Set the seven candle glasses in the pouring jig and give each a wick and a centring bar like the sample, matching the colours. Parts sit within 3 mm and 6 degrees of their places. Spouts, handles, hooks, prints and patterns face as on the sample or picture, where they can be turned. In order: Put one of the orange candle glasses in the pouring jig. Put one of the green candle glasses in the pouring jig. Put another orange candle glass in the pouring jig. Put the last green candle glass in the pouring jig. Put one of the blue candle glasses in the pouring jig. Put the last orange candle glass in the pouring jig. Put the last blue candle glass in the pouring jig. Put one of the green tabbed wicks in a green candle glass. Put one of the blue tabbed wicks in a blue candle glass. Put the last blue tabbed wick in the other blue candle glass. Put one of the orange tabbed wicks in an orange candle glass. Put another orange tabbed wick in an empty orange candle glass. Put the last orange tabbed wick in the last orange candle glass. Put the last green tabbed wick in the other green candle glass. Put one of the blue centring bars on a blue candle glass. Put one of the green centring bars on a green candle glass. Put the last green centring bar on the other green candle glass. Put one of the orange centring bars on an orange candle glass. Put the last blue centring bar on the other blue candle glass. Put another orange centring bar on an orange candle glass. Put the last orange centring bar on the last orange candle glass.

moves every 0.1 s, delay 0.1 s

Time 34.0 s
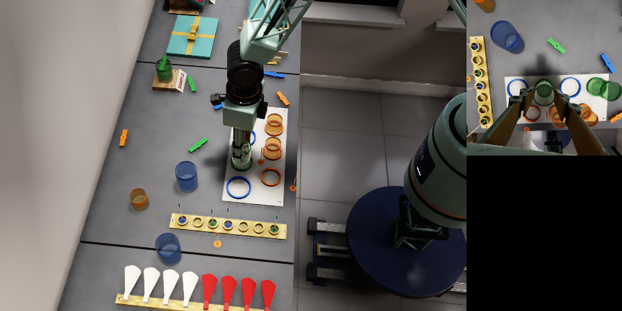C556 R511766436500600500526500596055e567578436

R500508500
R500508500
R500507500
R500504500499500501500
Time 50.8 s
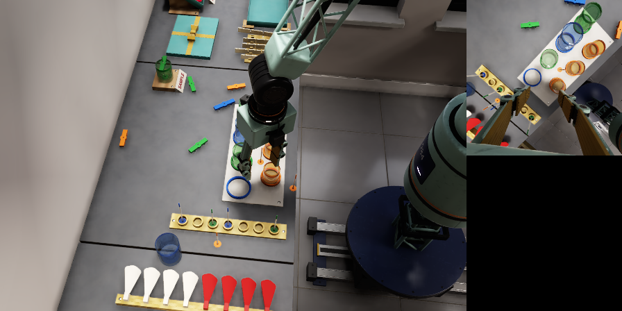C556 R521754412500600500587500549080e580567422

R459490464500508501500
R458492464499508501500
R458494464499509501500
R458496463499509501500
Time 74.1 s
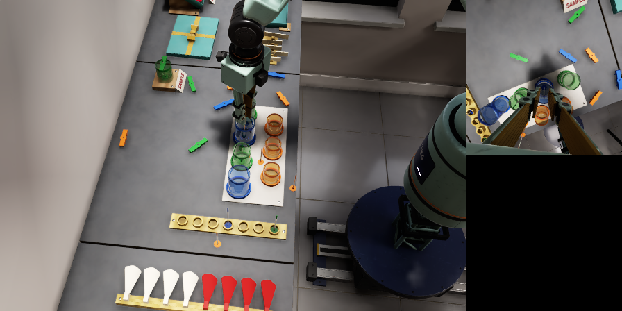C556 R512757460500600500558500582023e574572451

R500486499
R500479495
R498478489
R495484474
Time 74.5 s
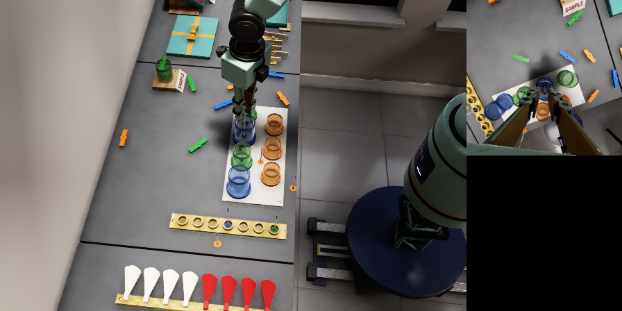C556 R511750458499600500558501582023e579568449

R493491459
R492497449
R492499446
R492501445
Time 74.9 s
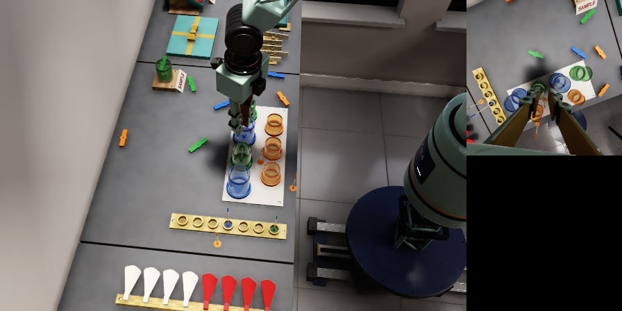C556 R508747438500600501558499581023e579568437

R492502444
R491501445
R491501445
R491502444
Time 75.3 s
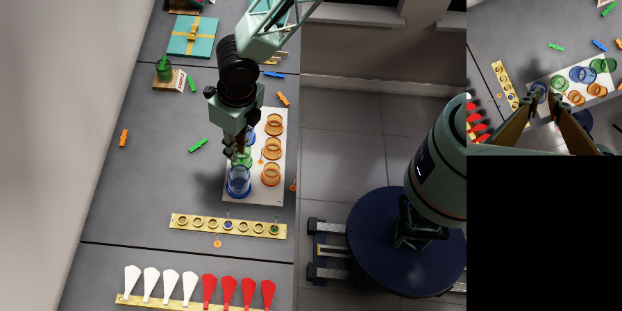C556 R505748415500600502558499582023e577570423

R491503445
R492502446
R492502449
R494502457
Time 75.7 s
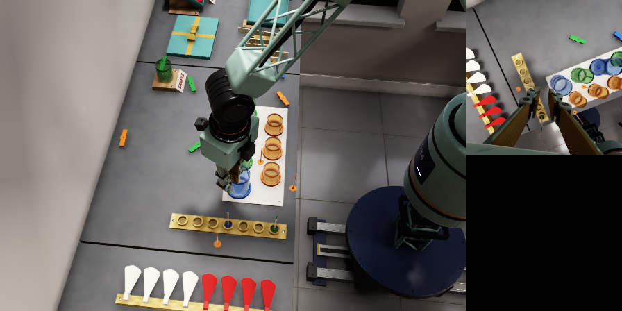C556 R501748392500600502558499581023e575573410

R495503468
R497503481
R498502491
hold
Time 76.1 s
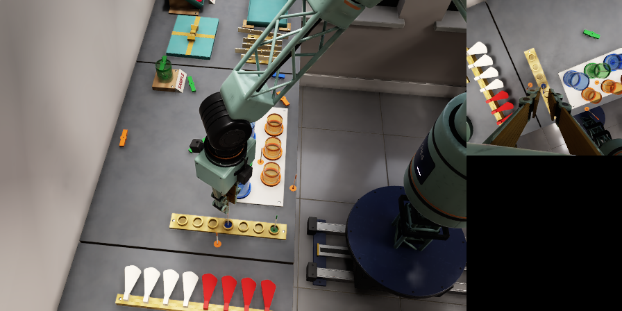C556 R500750382500600501558499582023e574576404

hold
hold
hold
R500505501
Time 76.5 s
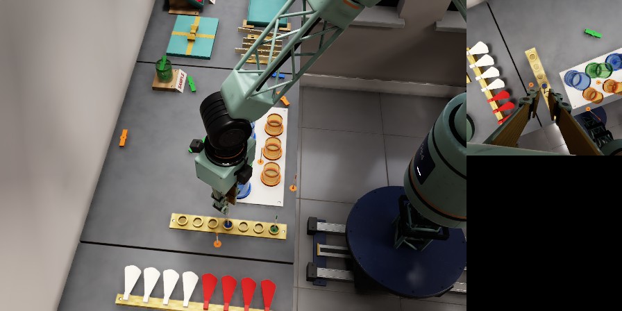C556 R500750382500600500558500582023e574576405

R500511501
R500518501
R500520500
R500516500
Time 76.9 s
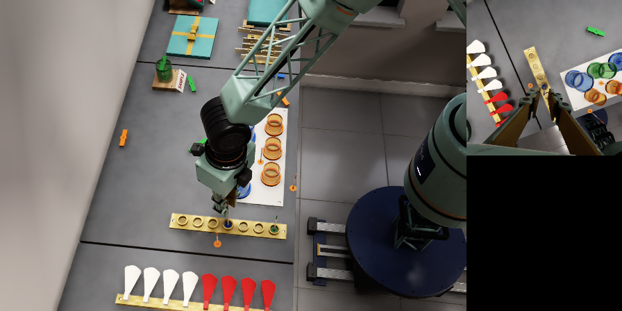C556 R500756383500600500558500582023e570579404

R500508500
hold
hold
hold
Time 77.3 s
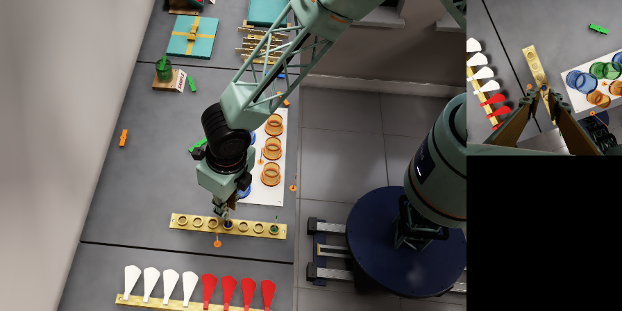C556 R500758383500600500558500582023e569580404

R500500500500500500477
hold
hold
hold
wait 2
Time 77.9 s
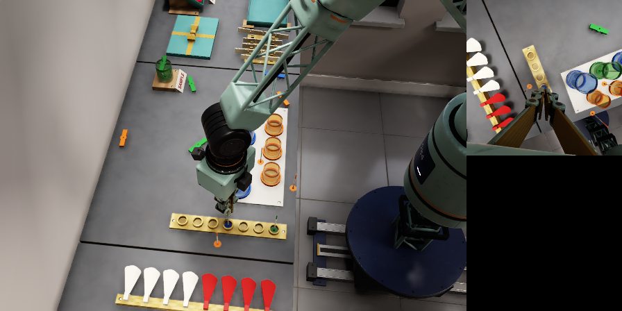C556 R500758383500600500558500582002e569580404

hold
hold
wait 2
R500495500
R500488500
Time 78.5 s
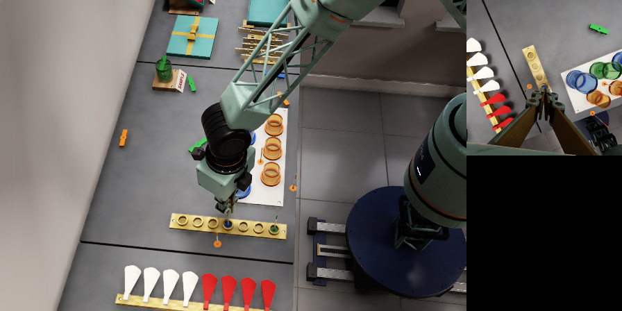C556 R500758383500600500558500582001e570580404

R501476502
R501467506
R504461516
R506462526
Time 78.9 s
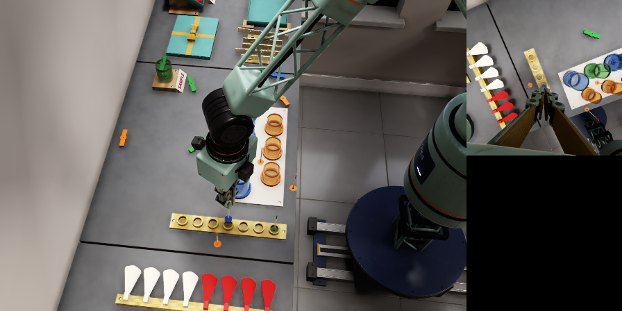C556 R501747384499600500558501582001e575575406

R508467535
R509474540
R510485542
R510494541
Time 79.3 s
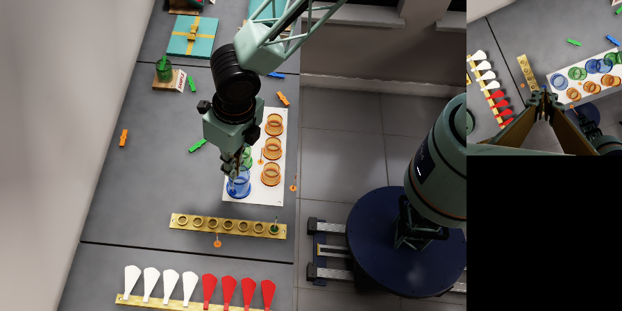C556 R504734400499600499558502582001e584565416

R508503535
R506505526
R503505514
R501503506
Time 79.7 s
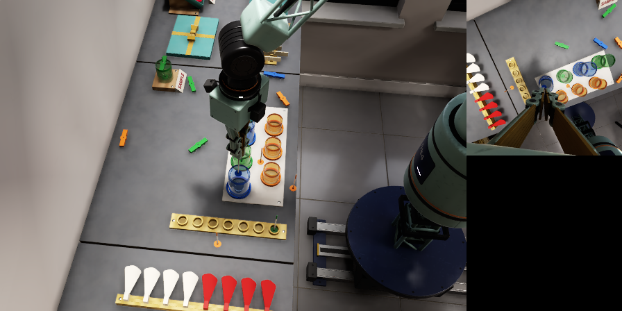C556 R507735413499600499558501581001e586563425

R500502501
R500501500
hold
hold
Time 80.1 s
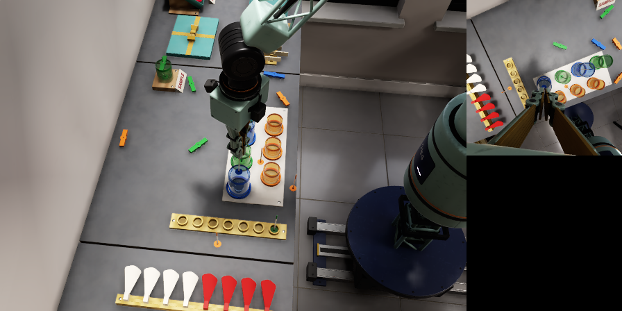C556 R507735413500600500558500582001e586563424

R500505500
R500511500
R500521500
R500529500
R499535500
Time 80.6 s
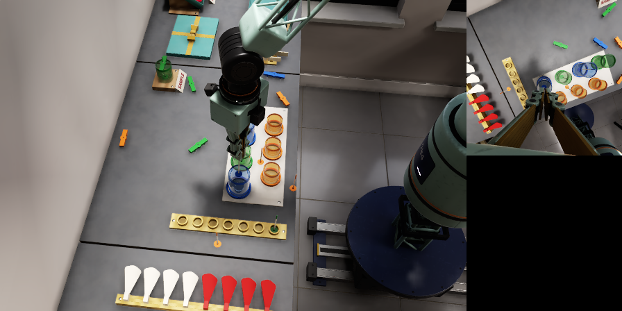C556 R507741413500600500558500582001e581567424

R500534500
R501529500
R501523500
R500514500
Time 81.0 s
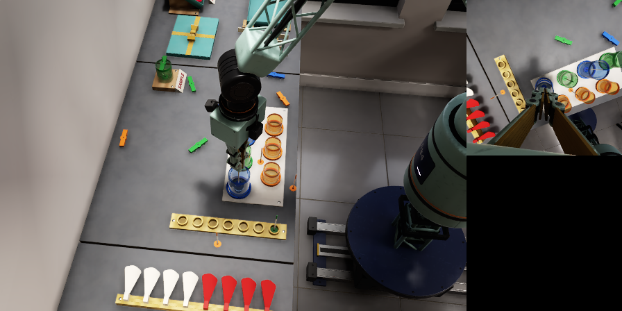C556 R507754413500600500558500582001e574572423

R500506500500500500517
hold
hold
R500501500
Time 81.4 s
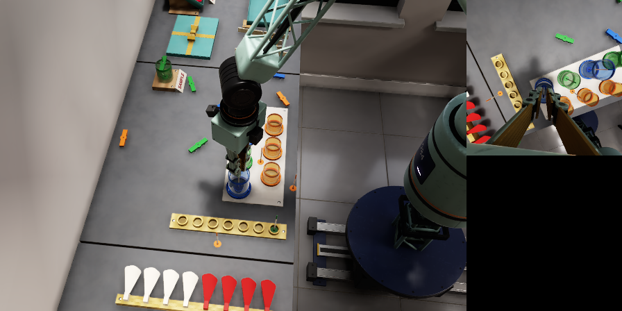C556 R507757413500600500558500582023e572574422

hold
hold
hold
hold
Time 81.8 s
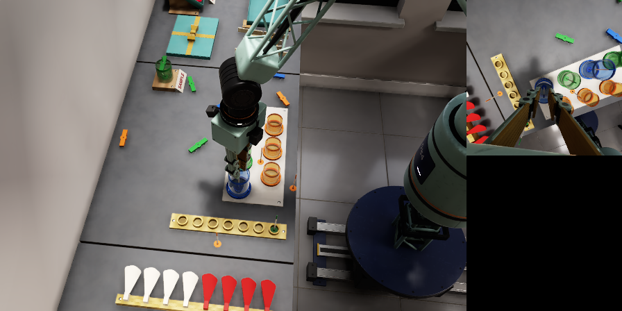C556 R507758413500600500558500582023e572574422

hold
hold
hold
hold
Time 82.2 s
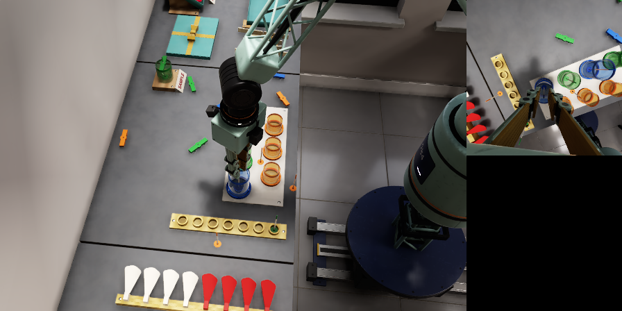C556 R507757413500600500558500582023e572574422

R500494500
R500487500
R499480498
R497478493500499500500
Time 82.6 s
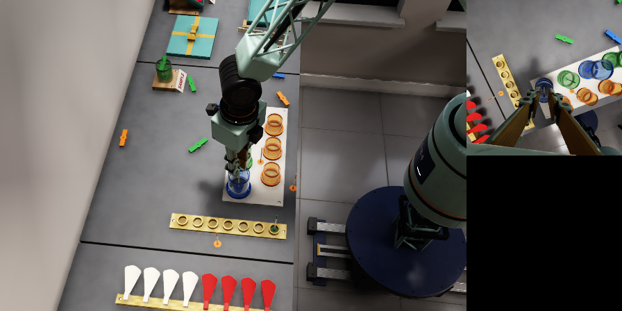C556 R507755413500600500558500582023e573573423

R493483481500498500500
R490492468500497500500
R485503457500495499500
R483508453500494499500
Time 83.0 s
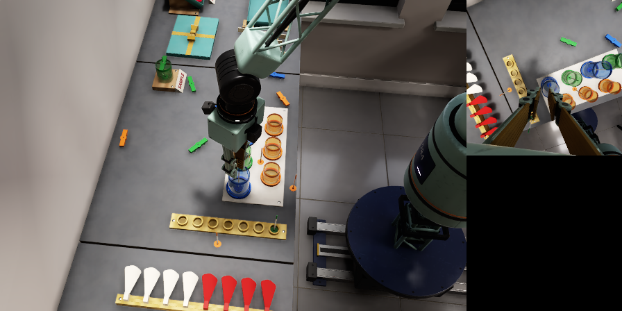C556 R505748406499600500556501583023e577570419

R482511451500494500500
R483513451499495501500
R484514453499495501500
R485516457498495501500
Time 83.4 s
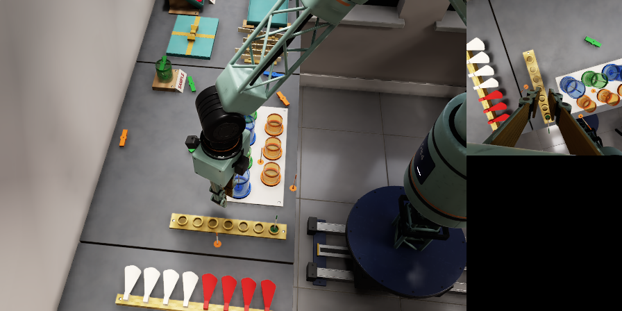C556 R497753383501600501548499588023e569580403

R488516466498496501500
R492514477498497501500
R495510488
R498506495
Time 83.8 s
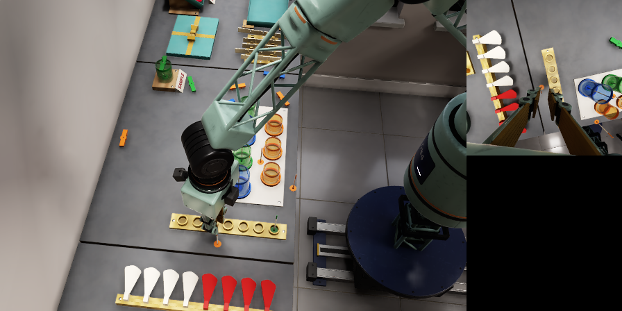C556 R492759370501600501543499590023e565587396

hold
R500501500499500501500
R500500501
hold
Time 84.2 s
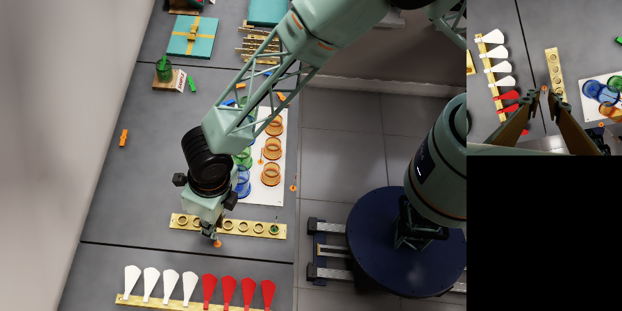C556 R492760370500600500543500590023e565587396

hold
hold
R500505501
R500511501
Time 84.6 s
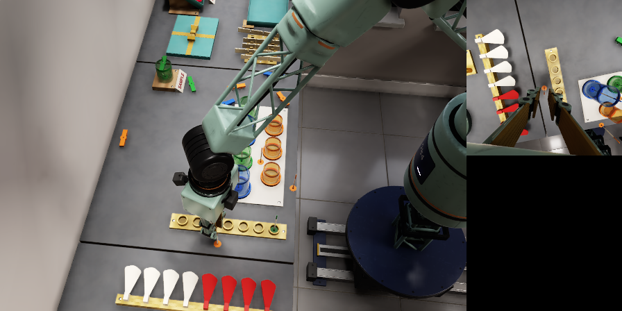C556 R492760370500600500543500590023e565586396

R500519501
R500521500
R500516500
R501507500
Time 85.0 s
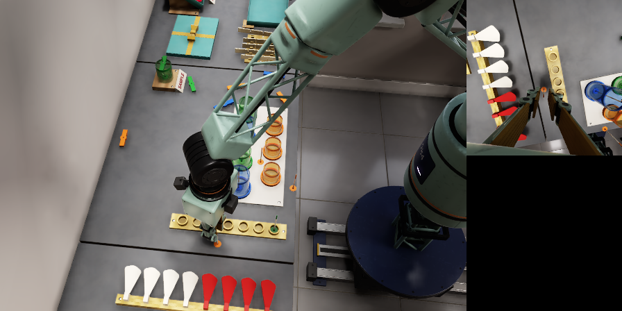C556 R492767370500600500543500590023e562590395

hold
hold
hold
R499500500500500500477
hold
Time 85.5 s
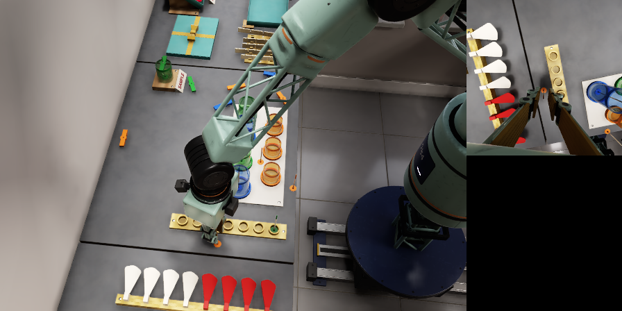C556 R492768370500600500543500590023e561591395

hold
hold
hold
hold
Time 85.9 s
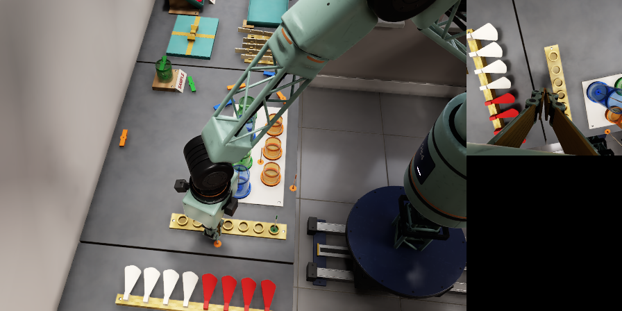C556 R492768370500600500543500590002e561591395

R501493500
R501485501
R504472507500498500500
R507464514500497500500
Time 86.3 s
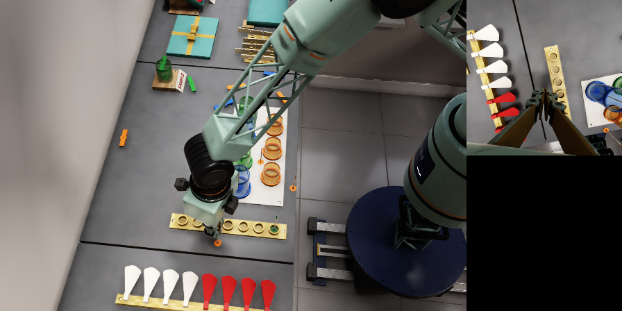C556 R492764371500600500543500590001e564587397

R514461526500495499500
R519465535500493499500
R522471542501492499500
R525475545501492499500
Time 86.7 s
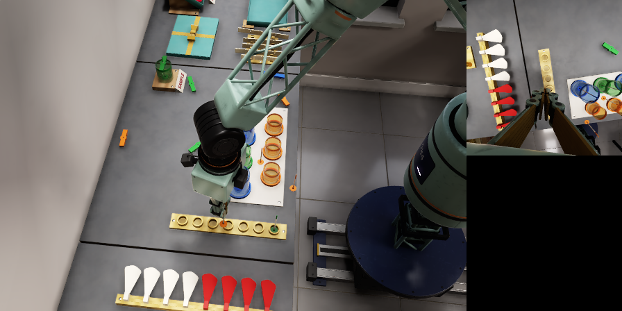C556 R499749382498600499535502594001e576574407

R526481547501491498500
R526485548502490498500
R526490549502490498500
R527494549502490498500
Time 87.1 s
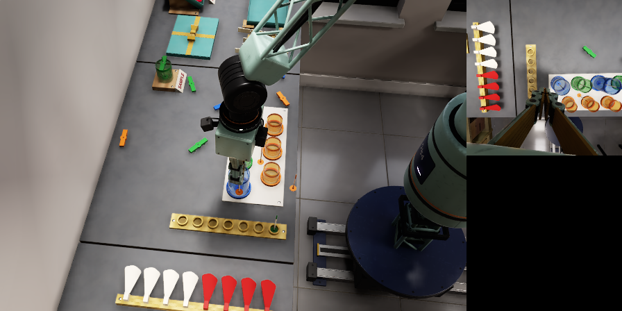C556 R508742400498600498523502597001e583566417

R527498550501490498500
R527501550502490499500
R526503550502491499500
R527506550502491499500
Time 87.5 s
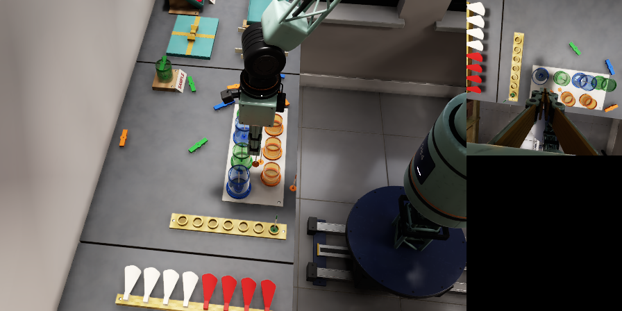C556 R519740420499600498509502600001e590560429

R526512548502491499500
R523518542502491499500
R517522531502494498500
R511523519502496498500
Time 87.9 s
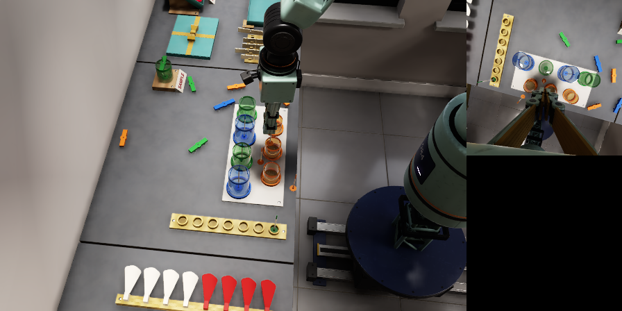C556 R530744440499600498496502600001e592559440

R504517509
R502509503
R501503500
R500502500
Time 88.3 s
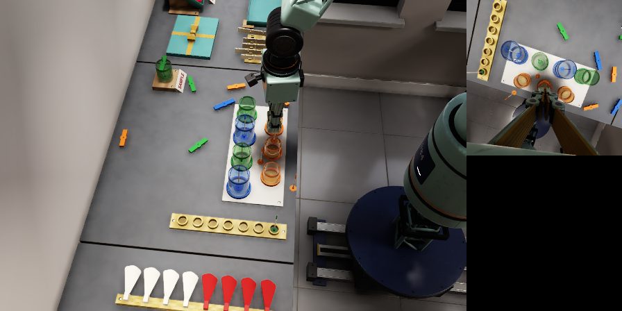C556 R533751445500600499492501600001e587562442

hold
hold
R500504500
R500510500
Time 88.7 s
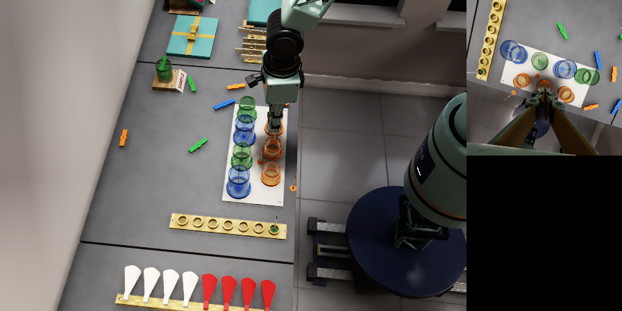C556 R533752445500600500492500600001e587562442

R500520500
R500526500
R500527500
R500522500
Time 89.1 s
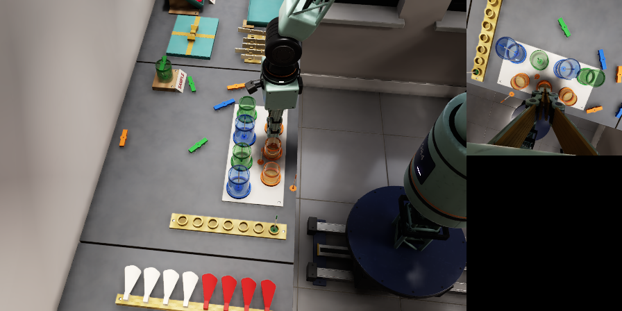C556 R533759445501600500492500600001e580567443

R500513500
R500506500500500501517
hold
hold
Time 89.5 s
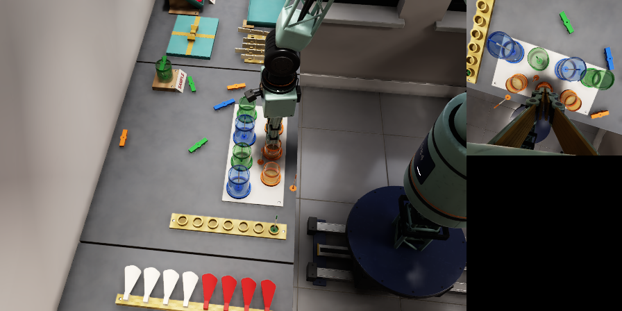C556 R533766445500600500492500600001e575571443

R500501500
hold
hold
hold
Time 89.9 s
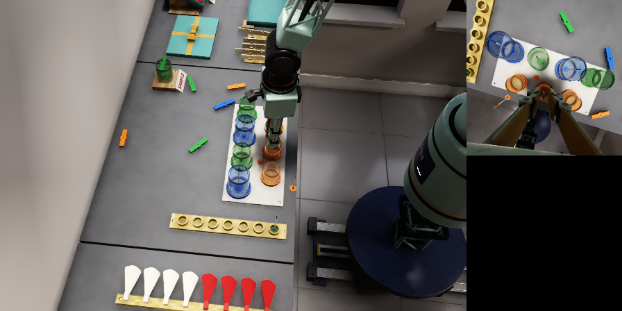C556 R533766445500600500492500600023e575571443

hold
R500494500
R499488500
R499481499
R496480496
R489484489
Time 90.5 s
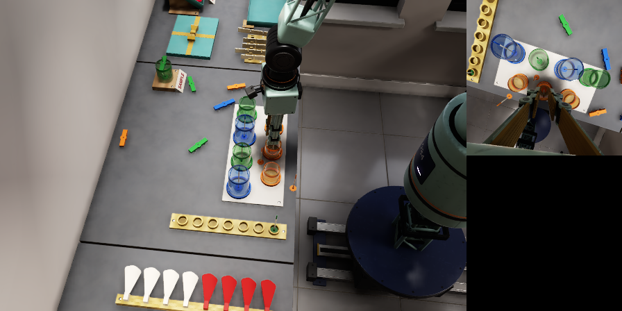C556 R532761445500600500492500600023e579568443

R482492483
R480500481
R483504483
R489505489
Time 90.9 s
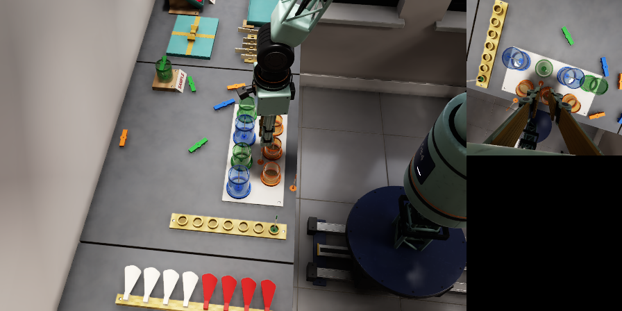C556 R526757439500600500492500600023e580567438

R495503495
hold
R500500500
hold
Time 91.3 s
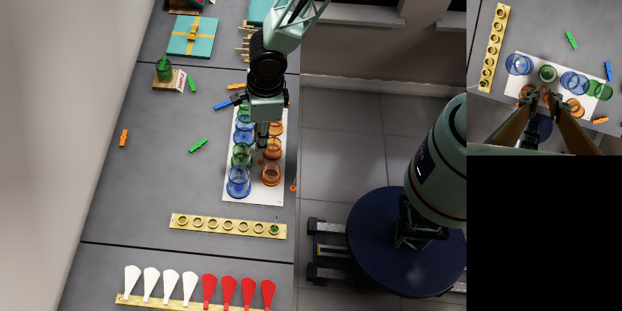C556 R523758436500600500492500600023e577569436

hold
R500505500
R500512500
R500519500
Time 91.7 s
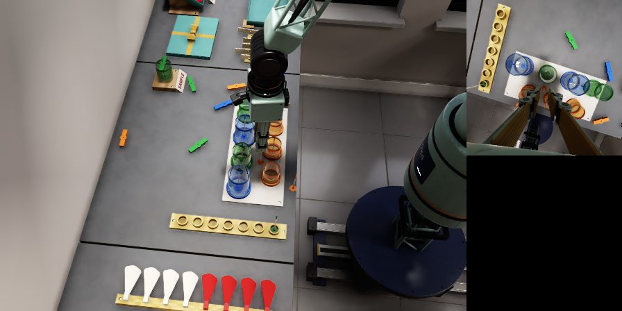C556 R523760436500600500492500600023e576570437

R500520500
R500515500
R500507500
R501502500
